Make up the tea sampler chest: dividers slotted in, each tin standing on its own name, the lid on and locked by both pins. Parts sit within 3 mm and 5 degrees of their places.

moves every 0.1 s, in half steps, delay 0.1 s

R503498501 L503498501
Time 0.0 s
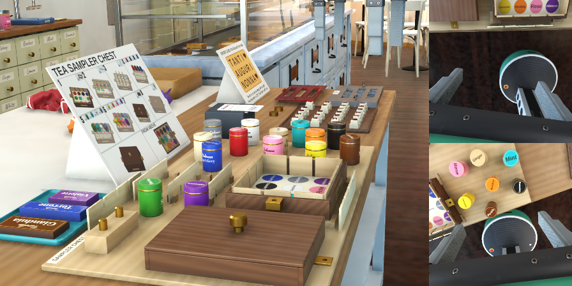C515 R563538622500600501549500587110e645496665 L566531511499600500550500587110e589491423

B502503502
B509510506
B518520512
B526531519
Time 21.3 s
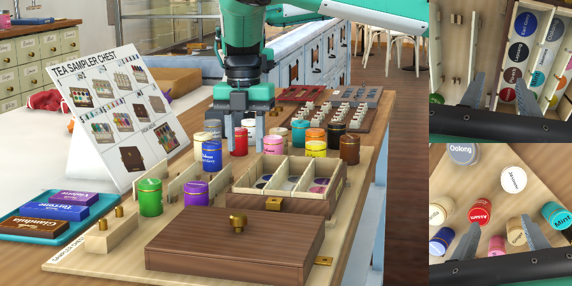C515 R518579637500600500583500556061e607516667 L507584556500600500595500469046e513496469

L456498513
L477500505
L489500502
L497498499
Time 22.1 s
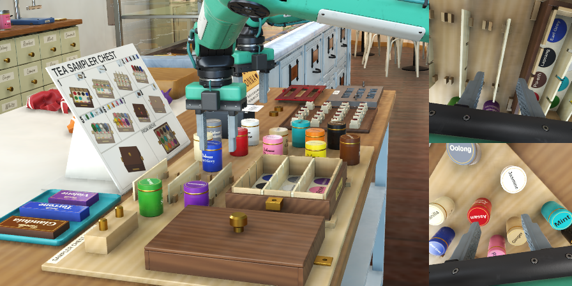C515 R519579637500600500583500556061e607516667 L496584560499600500595501469049e513499473

L502558499e496534517
L502568499e496538517
L502560499e497536514
L501542497
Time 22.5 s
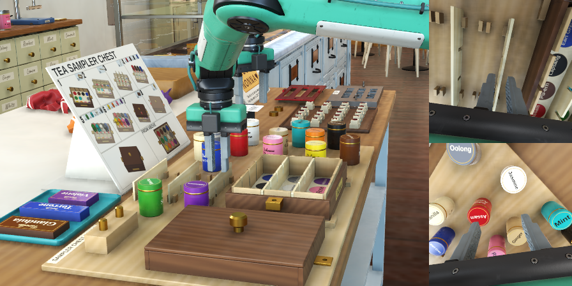C515 R519579637500600500583500556061e607516667 L496596560499600500595501468017e512505475

L501522497
L502510499
L502502499
hold
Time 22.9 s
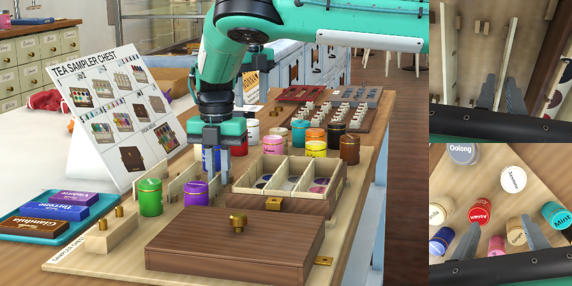C515 R519579637500600500583500556061e607516667 L496601560499600500595501468017e512509476

hold
L501498497500500500483
hold
hold
hold
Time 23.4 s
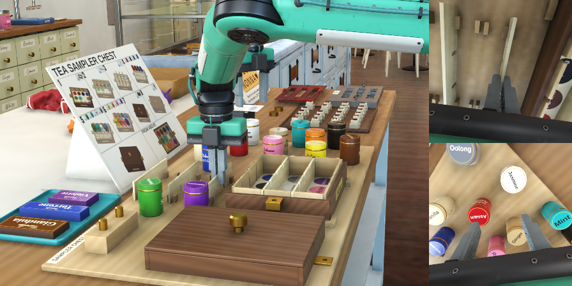C515 R519579637500600500583500556061e607516667 L496601560499600500595501468003e512509476

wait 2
L502482499
L501462497
L501432497e504466491
L504414495e506454487
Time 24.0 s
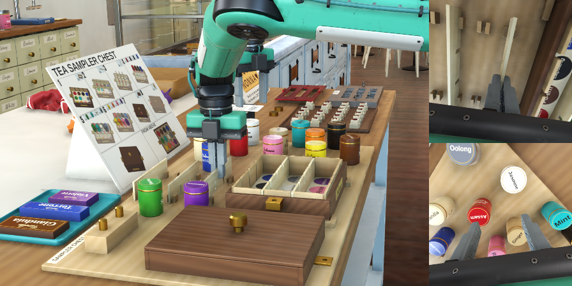C515 R518579637500600500583500556061e607516667 L496596560499600500595501469003e512507475

L509420492500496500500e506458487
L515442486500490500500e504470483
L522466482500480500500e504476483
L522480479500468500500e503480486
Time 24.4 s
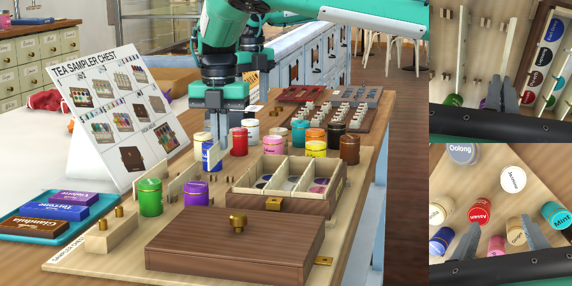C515 R519579637500600500583500556061e607516667 L498582559499600500596501473003e513498472

L524490478499462498500e503484489
L525494480501462497500
L525496480502462499500
L524498478500462500500
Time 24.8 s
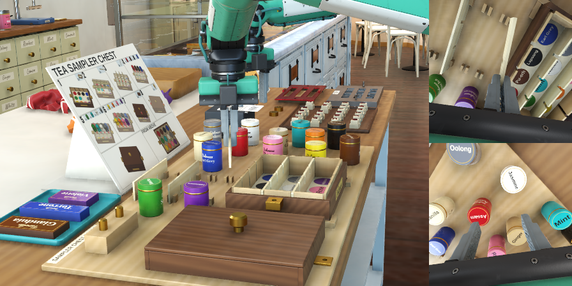C515 R519579637500600500583500556061e607516667 L503581555499600500600501499003e514494468

L524498478500462500500
L527498479500462500500e505484492
L527498479500462500500e505484492
L527498479499462498500e505484492
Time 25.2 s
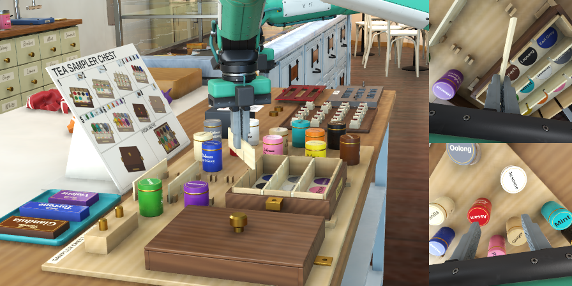C515 R519579637500600500583500556061e607516667 L508580551499600500596501527003e515490465

L526498477499462498500
L525496480500462500500
L524498478500462500500
L524500478500462500500
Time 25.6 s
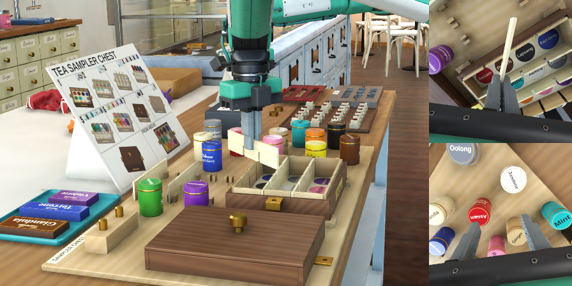C515 R519579637500600500583500556061e607516667 L513580547499600500585501552003e516486463

L524498478500462500500e506484491
L527498479500462500500e507480493
L527498479500462500500e506484494
L525498480500462500500e506486494
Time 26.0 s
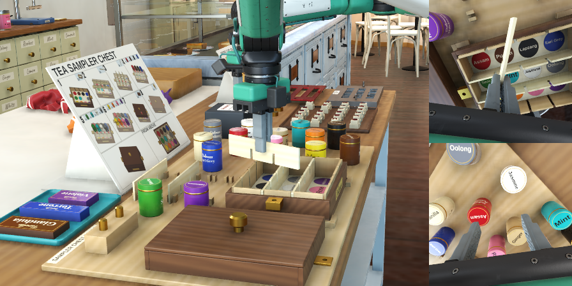C515 R519579637500600500583500556061e607516667 L518581543499600500568501574003e517482461

L525498480499462498500e506486494
L527498479499462498500
L525502480500462500500
L525508480500464500500
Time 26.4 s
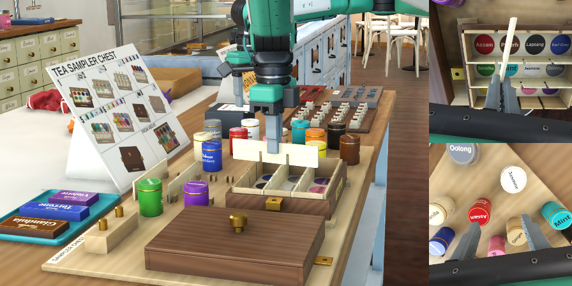C515 R519579637500600500583500556061e607516667 L523581539499600499545501590003e519479459

L518514484500476500500
L513518487
L507516493
L504510495
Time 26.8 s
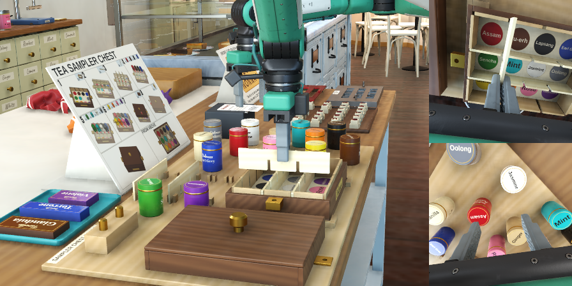C515 R519579637500600500583500556061e607516667 L526584536499600499531501595003e519478459

L501504497
hold
hold
hold
L502506499
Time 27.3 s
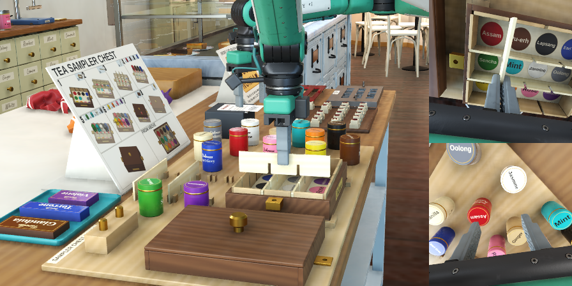C515 R519579637500600500583500556061e607516667 L526585536499600499532501595003e519479459

L502514499
L503520498
L502520496e491522501
L501520497e487530494
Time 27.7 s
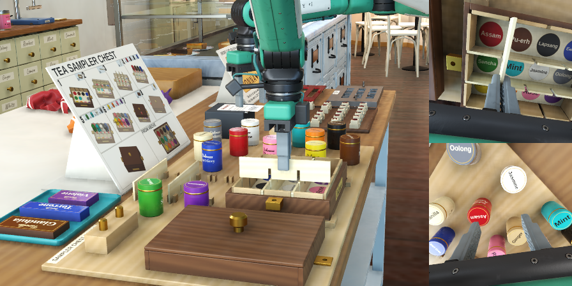C515 R519579637500600500583500556061e607516667 L526588536499600499532501595003e518480460

L502520499e485534495
L502524499501500502500
L502526499
L502528499
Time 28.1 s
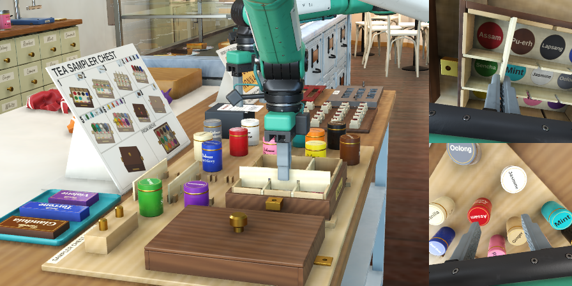C515 R518579637500600500583500556061e607516667 L526593536499600500532501595003e516486460

L501528497
L501522497
L502512499e492524495
L502502499
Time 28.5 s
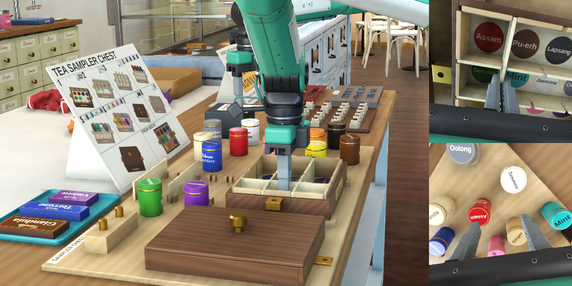C515 R519579637500600500583500556061e607516667 L526599536498600500532501595003e515489462

hold
hold
hold
L501500497500500500513
hold
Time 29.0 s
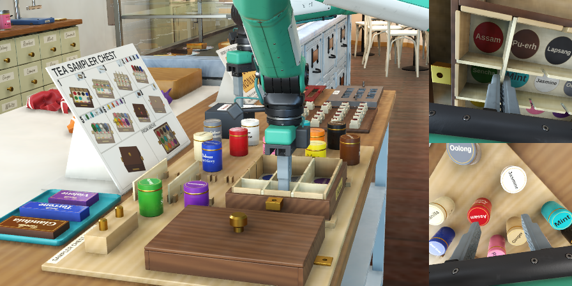C515 R519579637500600500583500556061e607516667 L526599536499600500532501595003e514491461

hold
hold
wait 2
L502482499
L500462500
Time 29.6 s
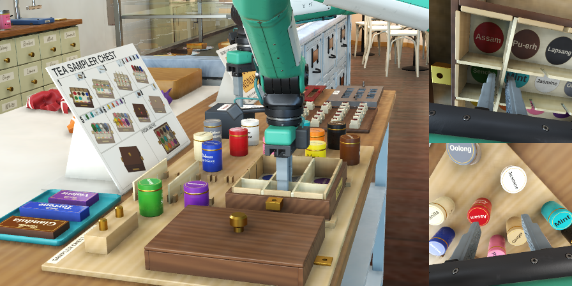C515 R519579637500600500583500556061e607516667 L526599536499600500532501595016e514491461

L494438501
L487428506500502500503
L477442512500514500500e506480491
L469466519500530500505e499498503
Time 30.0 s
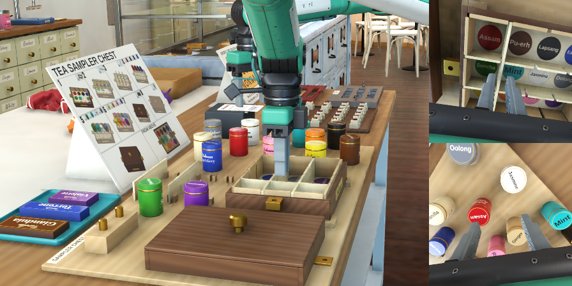C515 R519579637500600500583500556061e607516667 L525588537499600500532501595017e516486457

L464486522500538500500e494514509
L461496524500540500503e492522514
L461498524500540500500e492524514
L461498524500540500503e492526517
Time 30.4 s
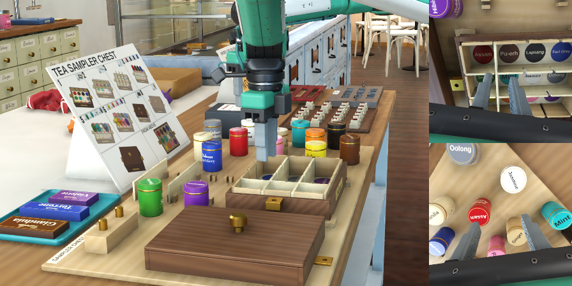C515 R519579637500600500583500556061e607516667 L517584542499600500554501584025e515487458

L460500523501540502500e492526517
L460500523501540502503e493524519
L461500524503540501500e494524520
L461498524502540499503
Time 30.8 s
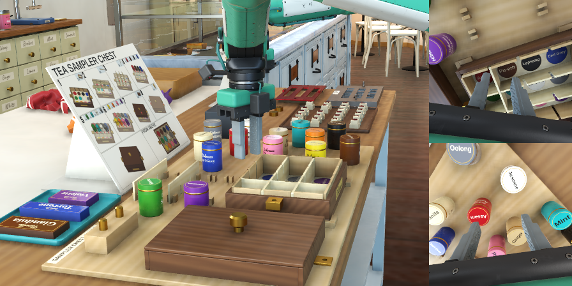C515 R519579637500600500583500556061e607516667 L509584547499600500576501565031e514492461

L460500523500540500500
L460500523501540502503
L461500524501538502500
L461498524501540502504
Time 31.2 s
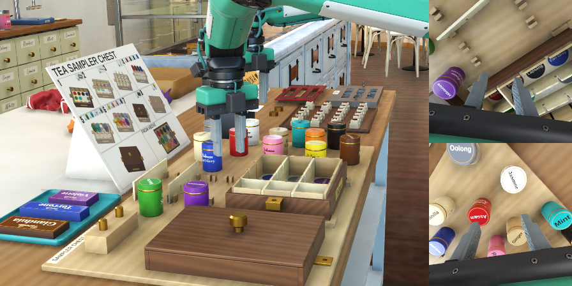C515 R519579637500600500583500556061e607516667 L500584552499600500591500541037e513496465

L461498524501540502500e499520532
L460500523500540500503
L461498524500540500500
L460500523501540502503
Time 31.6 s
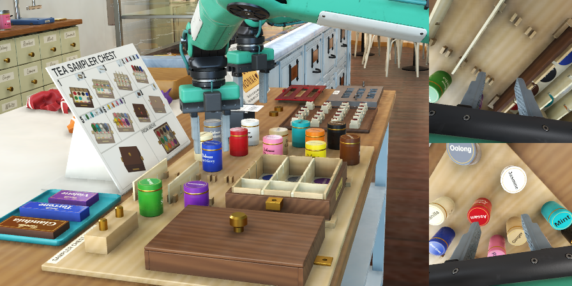C515 R519579637500600500583500556061e607516667 L492584558500600500599500513044e512501471

L460498523501540502500
L462498522501538502500
L466498521501534502500e505516535
L471500518501530502503
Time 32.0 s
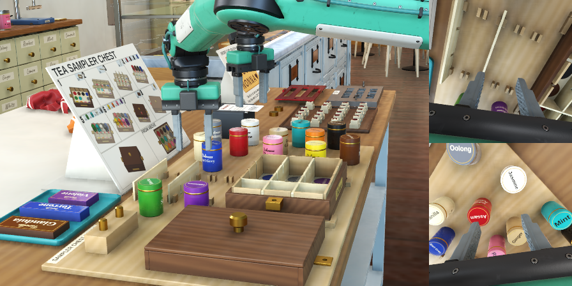C515 R519579637500600500583500556061e607516667 L483584563500600500599500484047e512506477

L480498510501520502500
L490500504500510500500
L497498499500504500500
hold
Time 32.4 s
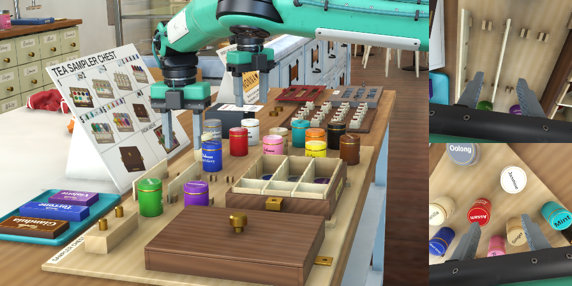C515 R519579637500600500583500556061e607516667 L479584566500600500595500469050e513508481

hold
hold
L501514497501500502484
L499534498501500502467
L501556497
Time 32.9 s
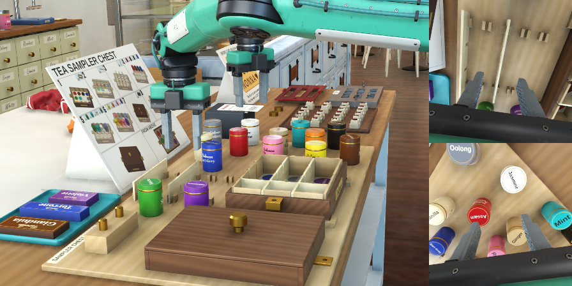C515 R519579637500600500583500556061e607516667 L479585566499600500595501468049e513508481

L501566497
L501560497e501538516
L503544498e502524515
L503522498
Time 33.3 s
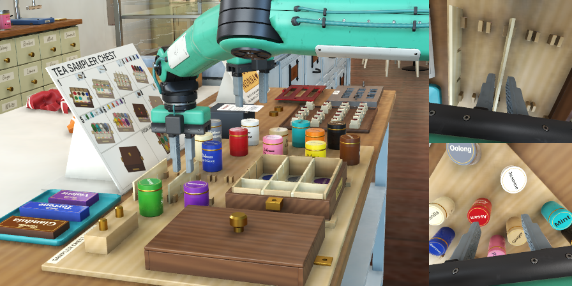C515 R518579637500600500583500556061e607516667 L478598566499600500595501468017e513516483

L502512496
hold
hold
L501496497500500500483
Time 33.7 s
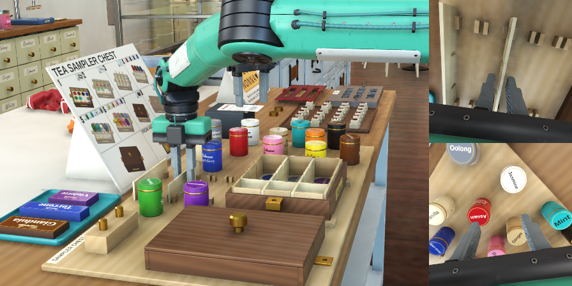C515 R519579637500600500583500556061e607516667 L479601566499600500595501468017e513517483

hold
L502498499
hold
hold
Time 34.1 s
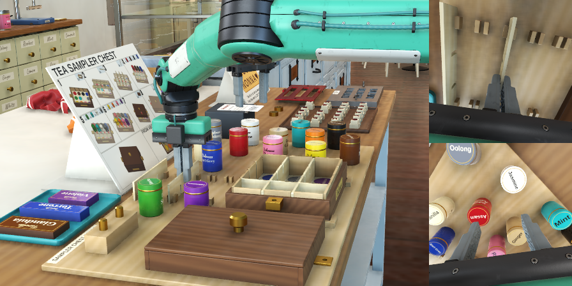C515 R519579637500600500583500556061e607516667 L478601566499600500595501468003e513517483

L501498497
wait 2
L501480497
L501458497
L502426496
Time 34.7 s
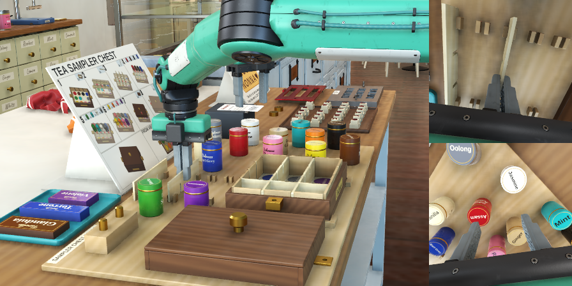C515 R518579637500600500583500556061e607516667 L478599566499600500595501468003e513517483

L507408496500498500500e502454492
L517418494500492500500e503454489
L529444489500484500500e502462485
L537470484500472500500e500472481
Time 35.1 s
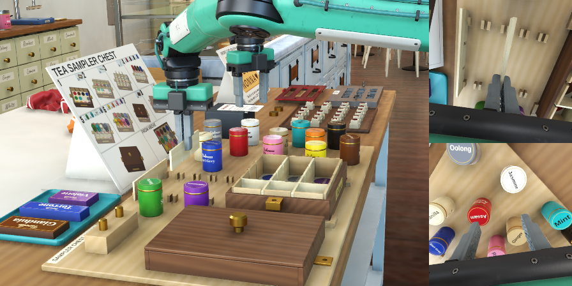C515 R519579637500600500583500556061e607516667 L481583565498600500596502472003e513507480

L543486482499464498500e501476483
L546494483499460498500e501482483
L546496483500458500500
L546496483500458500500
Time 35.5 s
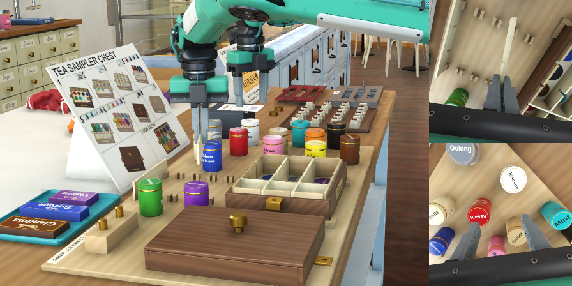C515 R519579637500600500583500556061e607516667 L489580562498600500600502498003e513501476

L546498483502460499500
L546498483502460499500
L546498483499460498500e504482491
L548498482499460498500e505478497
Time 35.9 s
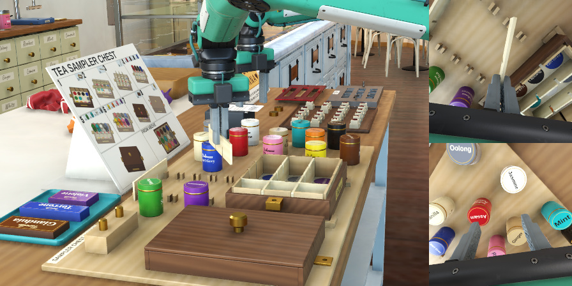C515 R519579637500600500583500556061e607516667 L498580559498600500596502527003e513498471

L546498483500460500500
L546498483500460500500
L546496483502460499500
L545498481502460499500
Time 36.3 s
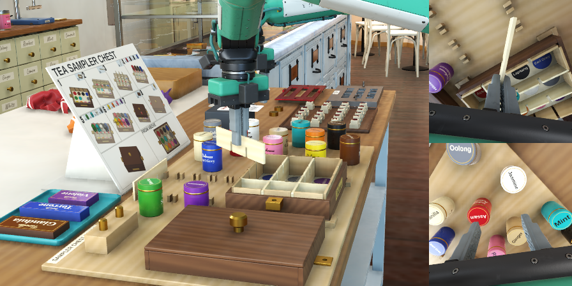C515 R519579637500600500583500556061e607516667 L508580557498600500585502553003e514493470

L545498481499458498500e505482497
L546498483499460498500e507478500
L547498485500460500500e507478500
L546498483500460500500e506482499
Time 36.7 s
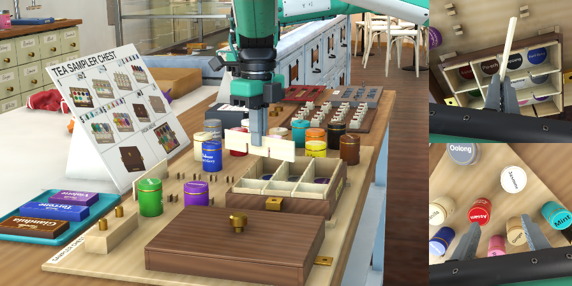C515 R519579637500600500583500556061e607516667 L517581553499600500565501576003e516488468

L545498481500460500500e507482500
L546502483502460499500e507484503
L544504484502462499500
L535514488499472498500
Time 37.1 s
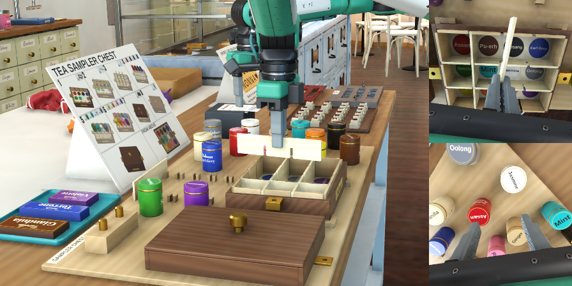C515 R519579637500600500583500556061e607516667 L526581550498600501541500591003e517483468

L522522491499486498500
L513520494
L505510497
hold
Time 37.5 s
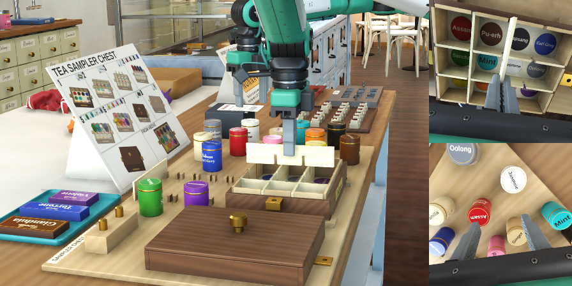C515 R518579637500600500583500556061e607516667 L530585549499600500532500595003e517483469

L501500497
hold
hold
L501506497
L501514497499500503500
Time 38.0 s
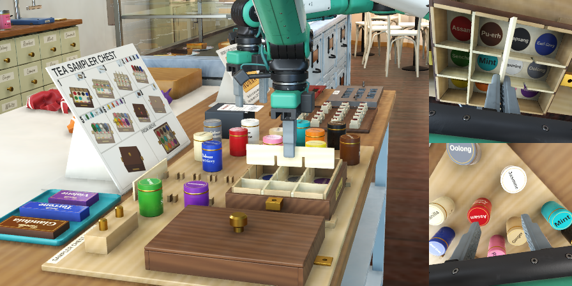C515 R519579637500600500583500556061e607516667 L530585549499600500532500595003e517484469

L501518497
L503518498
L502518499
L501520497
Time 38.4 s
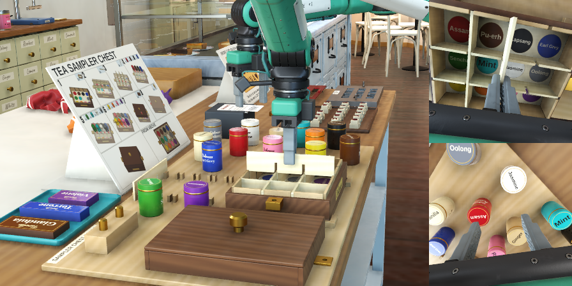C515 R519579637500600500583500556061e607516667 L530589549498600500532501595003e517485471

L501524497e496514509
L501528497e497518514
L501536497e493526511
L499538498e492530510
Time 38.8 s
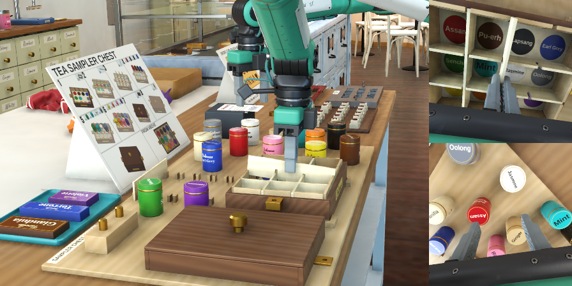C515 R519579637500600500583500556061e607516667 L531594549496600500532501595003e517487473

L499526498
L499518498
hold
L501504497501500502500
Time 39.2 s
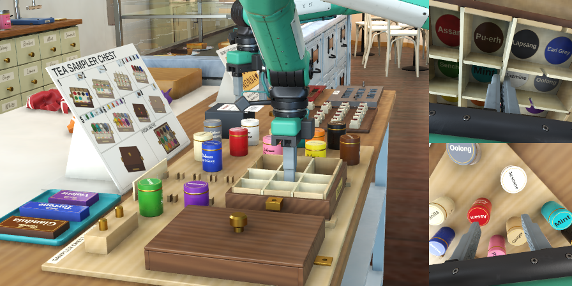C515 R519579637500600500583500556061e607516667 L530598549499600499532501595003e516491474

L502502496
hold
L502502496501500502513
hold
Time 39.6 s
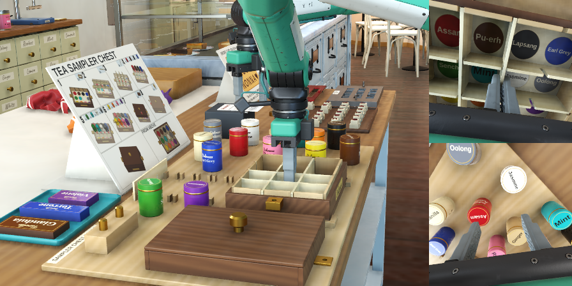C515 R519579637500600500583500556061e607516667 L530598549499600500532501595003e515491474

hold
hold
hold
hold
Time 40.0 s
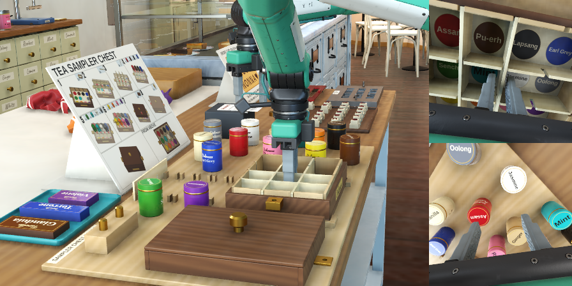C515 R519579637500600500583500556061e607516667 L530599549499600500532500595016e515491474

hold
hold
L502480499
L499460498
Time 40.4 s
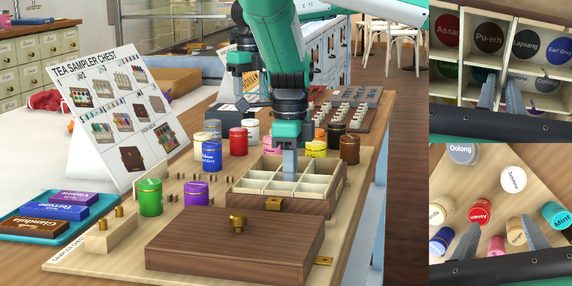C515 R519579637500600500583500556061e607516667 L530599549499600500532501595016e515491474

L491438501
L482428504500504500504e509466480
L466442510500516500500
L453466515500532500503
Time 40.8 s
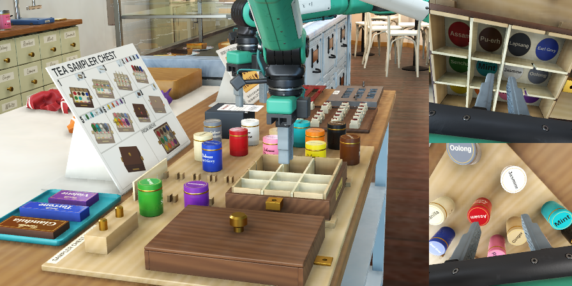C515 R519579637500600500583500556061e607516667 L528586550499600500534500594020e517485470

L442488517500540500500
L440496517500540500503
L440500517501540502500
L441498518501540502503e493526511
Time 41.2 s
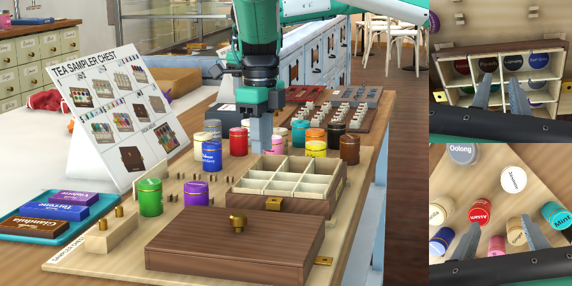C515 R518579637500600500583500556061e607516667 L516584554499600500558501581026e516489469

L442498517501540502500
L442500520500540500503
L441500518500540500500
L441500518501540502503
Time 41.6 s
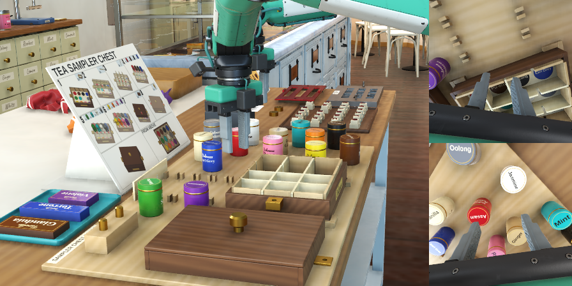C515 R519579637500600500583500556061e607516667 L503584558499600500579501561032e514494471

L442500517501540502500e498526523
L443498519501540502503e499524529
L442498517501540502500
L441498518501540502504
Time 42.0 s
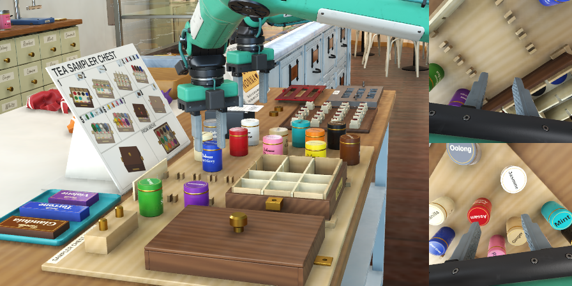C515 R519579637500600500583500556061e607516667 L491583562499600500593501536038e513499475

L440500517500540500500
L441498518501540502503
L442500517501540502500e506528543
L441498518501540502503
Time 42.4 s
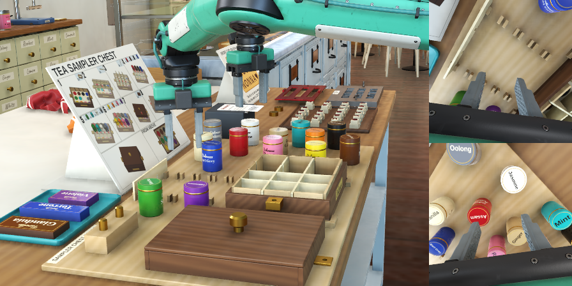C515 R518579637500600500583500556061e607516667 L478584566499600500600501508045e513506481

L443498519501540502500
L442500517501540502500
L449500513501534502500
L462498512501526502500
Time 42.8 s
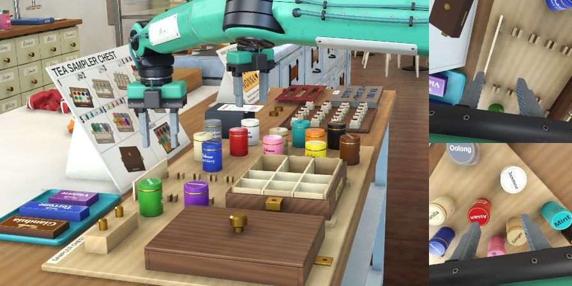C515 R519579637500600500583500556061e607516667 L466584570500600500598500479048e515512490

L478498507499516503500
L489498502499510503503
hold
hold
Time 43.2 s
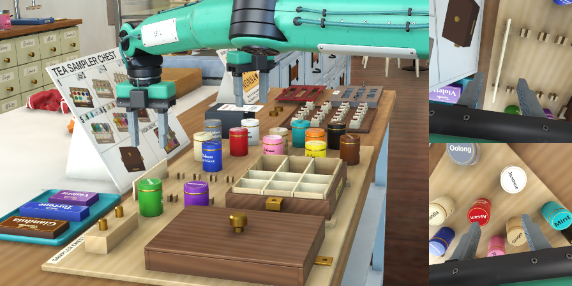C515 R519579637500600500583500556061e607516667 L461584572499600500595501468051e518516497

hold
hold
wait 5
L502514496502500499484
L502534496502500499466
